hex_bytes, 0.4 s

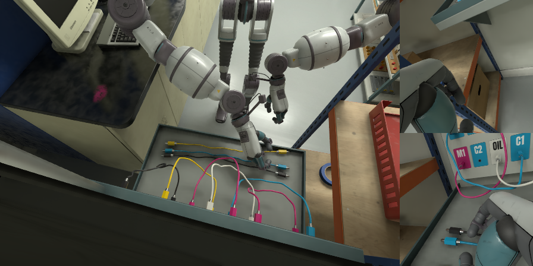R 210 710 264, 69 71 -17, -24 0 -97, 17, tips 24 32 133, 26 84 135, 9 55 92. L 291 836 521, 0 100 0, -34 0 94, 16, tips 24 -32 133, 25 -84 135, 9 -54 93. Base. Camera 1539, -7 88 46, 100 7 0

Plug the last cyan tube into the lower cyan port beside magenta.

7FA82F803800800800DB5800800800800800800800800800800800800800800800DC3800800800800800800800800800800800800
